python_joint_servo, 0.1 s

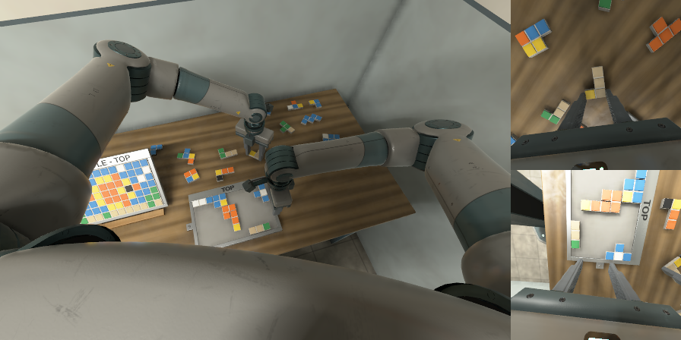R joints 63 18 -103 120 57 -85 -4, 374 -15 77, -1 -1 -100, 94 34 -1, 63. L joints 76 19 -116 86 -103 59 -125, 583 82 29, 0 0 -100, -33 -94 0, 48. Torso joints 864. Base. Head 9 62. Camera 121 10 770, 47 7 -88, 15 -99 0
right.servo_j([1.100, 0.315, -1.806, 2.091, 0.996, -1.490, -0.061])
right.gripper.move(0.063)
left.servo_j([1.331, 0.328, -2.024, 1.509, -1.800, 1.037, -2.181])
left.gripper.move(0.048)
torso.move(0.864)
base.move(0.000, 0.000, 0.000)
head.move(0.149, 1.076)

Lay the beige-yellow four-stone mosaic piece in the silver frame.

right.servo_j([1.156, 0.430, -1.764, 1.991, 1.074, -1.414, -0.224])
left.servo_j([1.331, 0.329, -2.024, 1.510, -1.800, 1.037, -2.179])
left.gripper.move(0.038)
